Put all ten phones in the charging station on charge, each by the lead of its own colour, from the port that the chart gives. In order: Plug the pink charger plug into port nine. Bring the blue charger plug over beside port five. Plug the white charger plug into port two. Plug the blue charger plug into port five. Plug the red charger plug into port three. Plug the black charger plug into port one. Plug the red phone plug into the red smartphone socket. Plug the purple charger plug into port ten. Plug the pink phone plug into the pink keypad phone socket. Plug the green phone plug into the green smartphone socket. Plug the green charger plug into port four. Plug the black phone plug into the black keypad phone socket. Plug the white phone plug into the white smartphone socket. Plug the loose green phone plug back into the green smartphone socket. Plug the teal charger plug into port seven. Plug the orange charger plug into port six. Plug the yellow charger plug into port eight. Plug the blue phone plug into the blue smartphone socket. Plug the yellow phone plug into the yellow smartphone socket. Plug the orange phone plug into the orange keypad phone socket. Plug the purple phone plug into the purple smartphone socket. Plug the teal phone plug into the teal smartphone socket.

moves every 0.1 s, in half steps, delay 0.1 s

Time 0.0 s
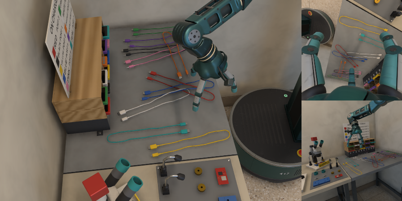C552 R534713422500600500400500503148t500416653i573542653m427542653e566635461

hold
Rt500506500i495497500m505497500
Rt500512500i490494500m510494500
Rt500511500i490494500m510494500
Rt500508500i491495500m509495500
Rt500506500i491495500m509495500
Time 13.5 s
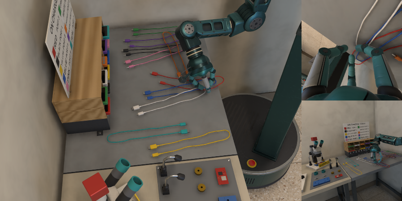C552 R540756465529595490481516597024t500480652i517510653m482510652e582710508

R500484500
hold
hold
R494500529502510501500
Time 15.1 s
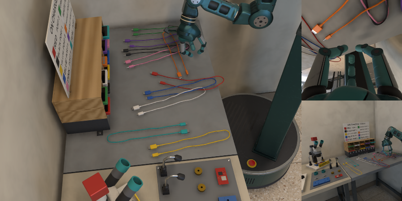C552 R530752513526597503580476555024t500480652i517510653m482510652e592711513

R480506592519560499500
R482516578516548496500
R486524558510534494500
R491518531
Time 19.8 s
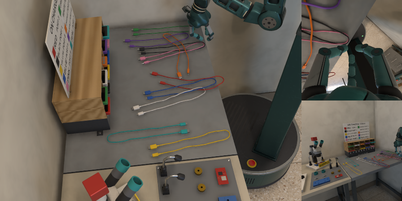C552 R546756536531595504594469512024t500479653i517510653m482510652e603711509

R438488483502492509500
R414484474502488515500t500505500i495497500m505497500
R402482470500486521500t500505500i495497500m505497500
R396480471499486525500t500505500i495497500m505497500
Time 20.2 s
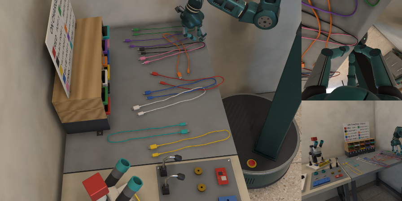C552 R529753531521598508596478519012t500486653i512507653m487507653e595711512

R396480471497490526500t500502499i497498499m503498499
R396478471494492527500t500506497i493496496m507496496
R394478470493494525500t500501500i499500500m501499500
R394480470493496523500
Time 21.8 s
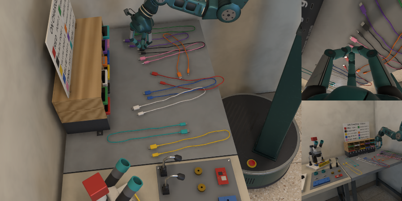C552 R475747516491600498595509528004t500489652i509505653m491505653e562705516

hold
Rt500496499i503502500m497502500
hold
Rt500496500
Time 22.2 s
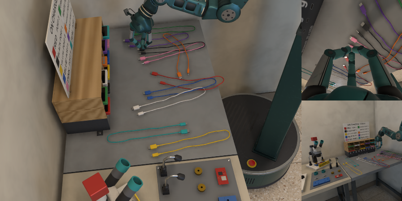C552 R475747516491600498595510528007t500487652i510506653m490506652e562705516

Rt500496501i503502500m497502500
hold
Ri503502500m497502500
Rt500499500i503502500m497502500
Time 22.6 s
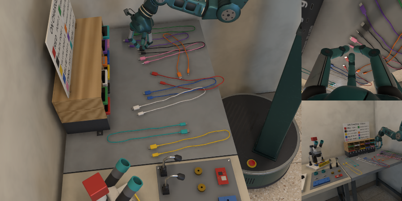C552 R475747516491600498595509528015t500483652i513508652m487508652e562705516

hold
Ri503502500m497502500
Ri503502500m497502500
Ri503502500m497502500
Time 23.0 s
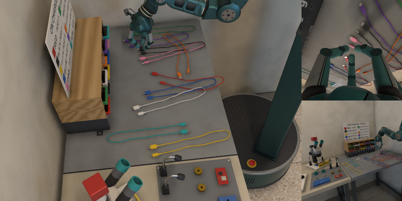C552 R475747516491600498595509528021t500482652i516510652m483510652e562705516

Ri503502500m497502500
R500504500
R499520502
R499540504
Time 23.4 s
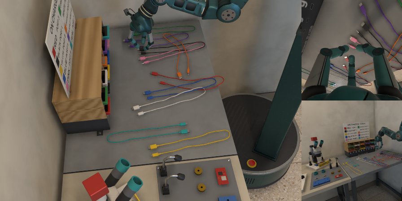C552 R475748516491600498595510528026t500482652i520511652m480511652e562705516

R499550504500502500500
R499550504
R499548504
R499546504500502500500
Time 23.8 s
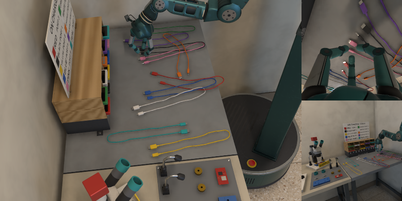C552 R475759517491600498596509528026t500482652i520512652m480512652e563705516

R499538502
R500528500
R500516500
R502510501
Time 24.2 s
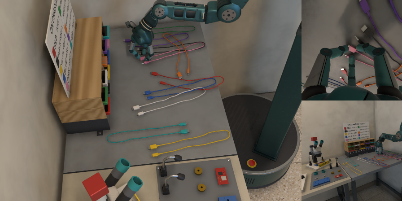C552 R475765517491600498596509527025t500482652i520511652m481511651e562705516

R502510501i501501500m496502502
Ri502501501m495503503
Ri503502501
Rm498501501
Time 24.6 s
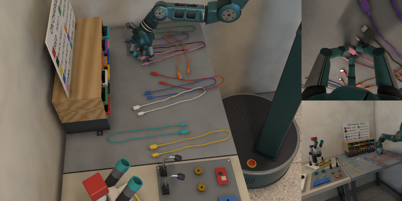C552 R475766518491600498596509527026t500482652i520511652m479512653e562705516

Ri503502502
Rt500499501
Ri501500501m499501500
Ri495497501m505497501
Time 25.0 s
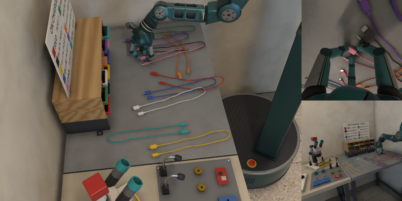C552 R475766518491600498596509527028t500482653i521512653m479512653e562705516

hold
Rt500501500i496498501m504498501
R501506498i500500501m499500501
Ri503501501m497501501
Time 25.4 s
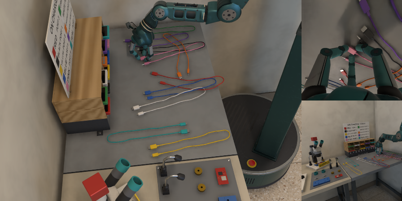C552 R475766518491600498596509527022t500482653i518510654m483510654e562705516

Rt500500499i504501501m495502501
hold
hold
hold
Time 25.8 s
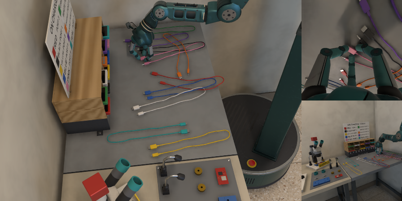C552 R475766518491600498596509527023t500482652i518511654m482510654e562705516

hold
R501504498
hold
hold
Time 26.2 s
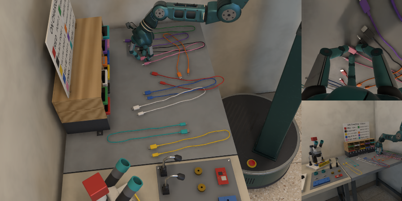C552 R475766517491600498596509527024t500482652i519511654m481511654e562705516

hold
Ri492496498m507496499
hold
hold
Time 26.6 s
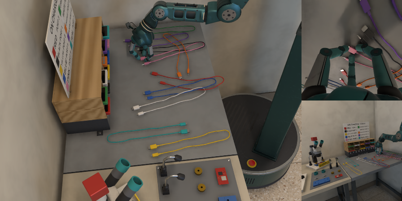C552 R475766517491600498596509527018t500482652i515509653m485509654e562705516

hold
Rt500500501i495497498m502499499
hold
Rt500501501i494497498
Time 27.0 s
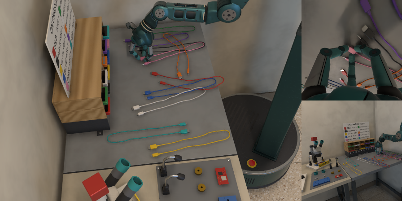C552 R475766517491600498596509527018t500482653i514508653m485509654e562705516

R502502501
hold
hold
R500498500
R500492500
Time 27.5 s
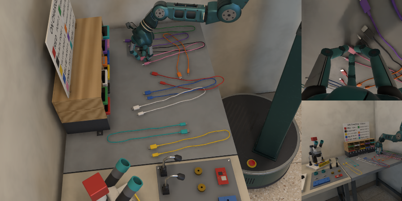C552 R475765517491600498596509527018t500482654i514508654m485509654e563705516

R500482500t500500499
R500474500
R500480500
R500492500i497498499
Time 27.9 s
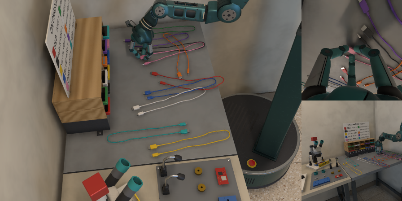C552 R475761517491600498596509527017t500482653i513507653m484509654e563705516

Rm504497498
hold
hold
hold
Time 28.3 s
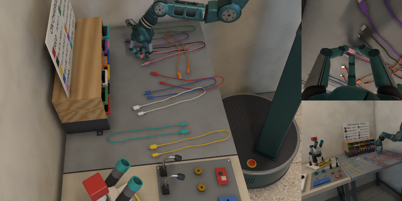C552 R475761517491600498596509527018t500482653i513508654m484509654e563705516

hold
hold
hold
R504500493498484499500
R508500486498470499500
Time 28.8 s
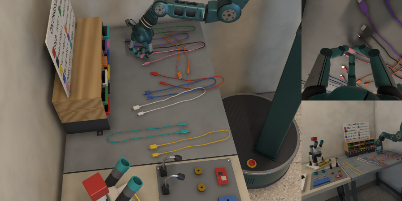C552 R475761517491600498596509528018t500482653i513508654m484509654e563705516

R511502484500466500500
R511502484500464500500
R511502484500464500500
R511502484500464500500
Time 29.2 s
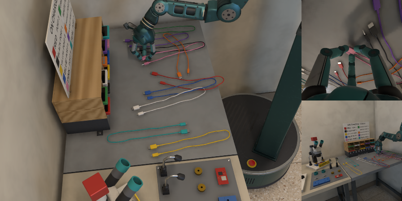C552 R477762514492600495585509552018t500482653i513508654m484509654e562705517

R511502484498466499500
R511502484498466499500
R511502484500464500500
R511502484500464500500
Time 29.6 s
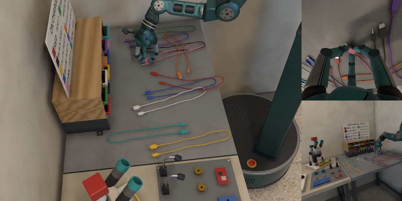C552 R480762510494600493567509574018t500482653i513508654m484509654e561704517

R509502484500464500500
R509502484499466498500
R509502482499466498500
R511502482500464500500
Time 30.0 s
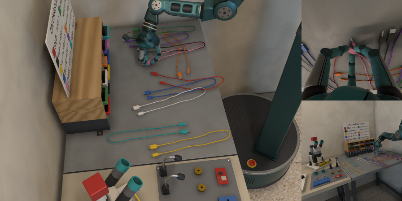C552 R482763507496600492548509587018t500482653i513508654m484509654e557703518

R511502484500464500500
R510502486500468500500
R507500491500480500500
R503500497
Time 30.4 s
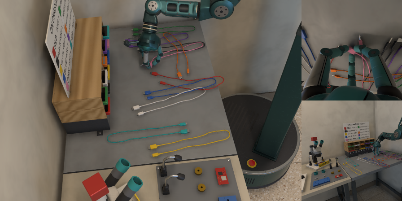C552 R484763503497600491526509596018t500482653i513508654m484509654e555701517

hold
hold
R498512499
R499522498
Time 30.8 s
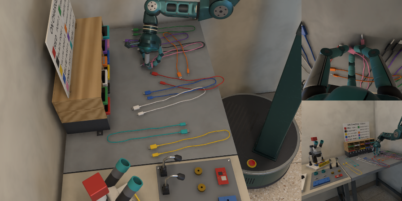C552 R484765503498600491525509596018t500482653i513508654m484509654e555701517

R501516498
hold
hold
Ri498499499m502499499
R500504500501500498500i499500500m501500500
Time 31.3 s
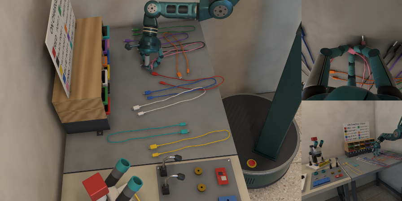C552 R484766503498600491525509596018t500482653i513508654m484509654e554701517

Rt500499500i501501500m499500500
Rt500498500i502501500m498501500
Rt500497500i503501500m498501500
Rt500496500i503502500m497502500
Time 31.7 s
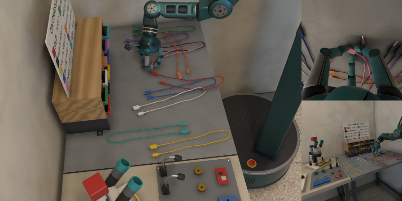C552 R484766503498600491525509596020t500481652i514508653m483510653e554701517

Rt500494501i507504500m496503500
Rt500496500i507504499m496502499
Rt500499500i507504500
Rt500502500i505503500
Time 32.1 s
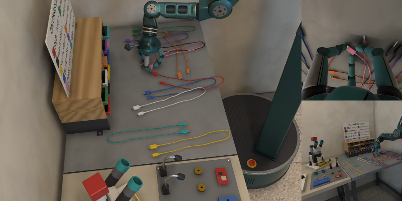C552 R484766503498600491525509596030t500476653i520511652m480511652e554701517

Ri503502500
Rm501500500
Ri501500501
Rt500501500i500500501m502499501
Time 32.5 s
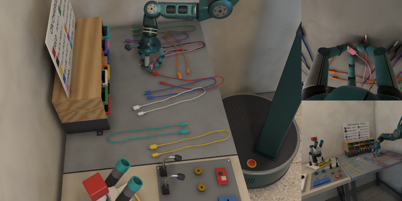C552 R484766503498600491525509596030t500478653i522512652m480512652e554701517

Ri499500501
hold
Ri499499501m501500500
R500498500i498499500
R500492500
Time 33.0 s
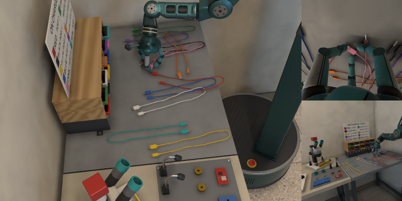C552 R484766503498600491525509596028t500478653i521512653m481511653e554701517

R500478500
R500462500
R500454500
R500450500
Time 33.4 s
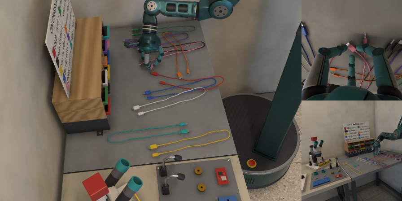C552 R484760503498600491525509596027t500478653i520511653m481511653e555701517

R500462500
R500482500
hold
hold
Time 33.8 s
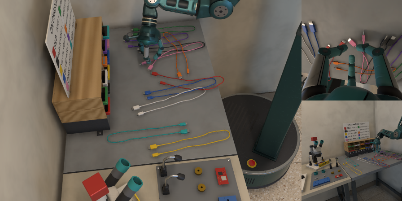C552 R484754503498600491525509596027t500478653i519511653m481511653e555701517

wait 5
Rt500503500i497499500m503498500
Rt500506500i495497500m505497500
Rt500506500m505497500
Rt500506500i495497500m505497500
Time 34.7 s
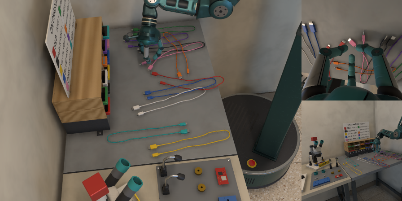C552 R484754503498600491525509596018t500484653i516509653m485509653e555701517

Rt500506500i495497500m505497500
Ri495497500m505497500
Rt500503499i496498498m504497498
Ri497498499m502499499
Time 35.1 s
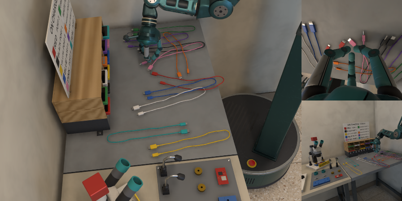C552 R484754503498600491525509596007t500489653i511506653m490506653e555701517

hold
hold
R500502500
R500508500e500508500
R500512500e500514500
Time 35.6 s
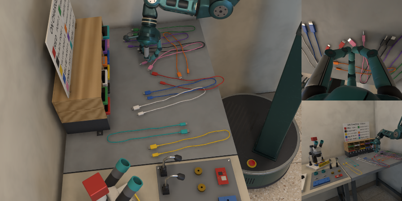C552 R484755503498600491525509596003t500490652i509505652m491505652e555702517

R500510500e500512500
hold
hold
R500482500
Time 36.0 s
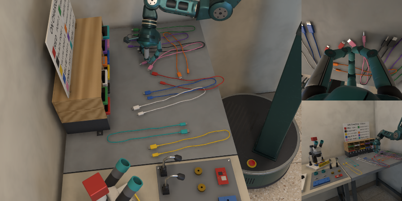C552 R484756503498600491525509596003t500490652i509505652m491505652e555703517

R502466499499500502500
R502460499
R502464499
R500476500498500499500
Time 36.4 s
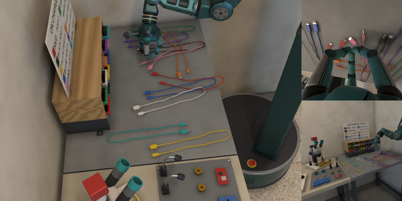C552 R484748503497600491525510596003t500490652i509505652m491505652e555703517

R500492500
hold
hold
Rt500496499i503502500m497502500
hold
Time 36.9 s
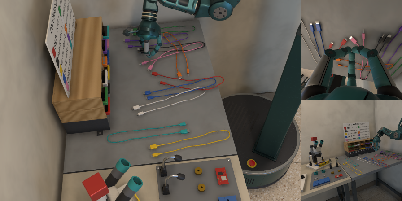C552 R484747503498599490525510596004t500489652i509505652m491505652e555703517

Rt500495500
Rt500495501i503502500m497502500
hold
Ri503502500m497502500
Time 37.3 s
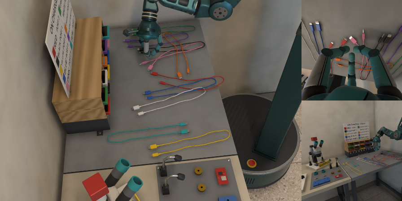C552 R484748503498599490525510596013t500483652i512507652m488507652e555703517

Ri503502500m497502500
Ri503502500
Ri503502500m497502500
Ri504502500m496502500
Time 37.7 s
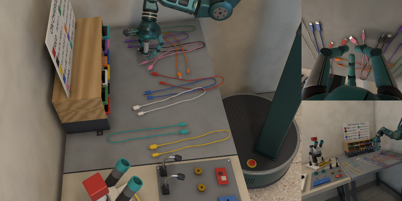C552 R484747503497599490525510596020t500482652i516509652m484509652e555703517

Ri504502500m496502500
Ri503502501m497502501
R500504500500502500500
R500530500500514500500
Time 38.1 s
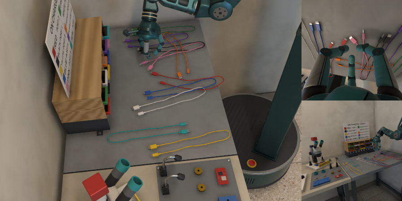C552 R484748503497599490525510596025t500482652i520511652m481511652e555703517

R498556499502526501500
R498570499502534501500
R498568501502534501500
R500552500500520500500
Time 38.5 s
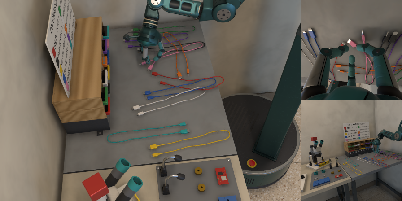C552 R484759503496600492543509590026t500482652i520512653m480512653e560706516

R500532500
R500518500
R500510500
R500504500
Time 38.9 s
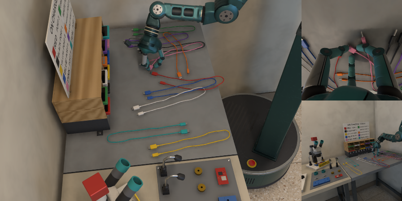C552 R484766503496600492548509587026t500482652i520512653m480512653e560706516

R500504500
Rt500500501
R500502500m499501499
Ri501500499
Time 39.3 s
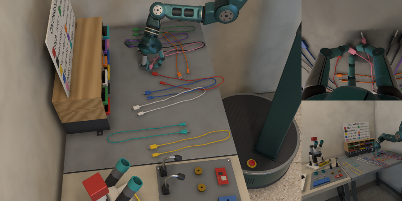C552 R484766503495600492548509587026t500482653i520512653m480512653e560706516

hold
R500502500500502500500i499500499m501499500
Rt500500499i495497501m505497501
hold
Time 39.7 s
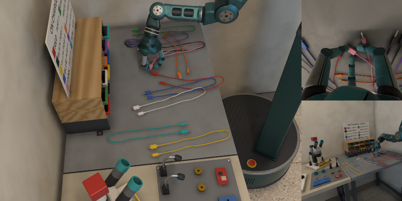C552 R483766503495600492549509587026t500482653i520512652m480512652e560706516

Ri495497501m505497501
Ri495497500m505497500
Ri495497500m505497500
Ri495497500m505497500
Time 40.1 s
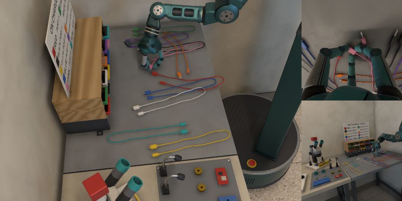C552 R484766503495600492549509587018t500482652i515509653m485509653e560706516

Ri494497499m506497499
Ri492495497m507496497
Ri491495495m509495495
hold
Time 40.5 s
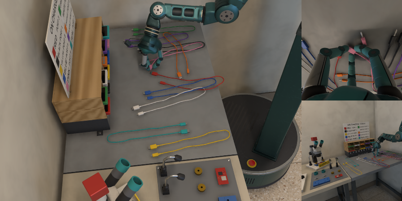C552 R483766503495600492549509587017t500482652i514508654m486508654e560706516

hold
Rt500500501m503498499
Rm504497497
R500500500t500501501m506497497
R502494501i494496497
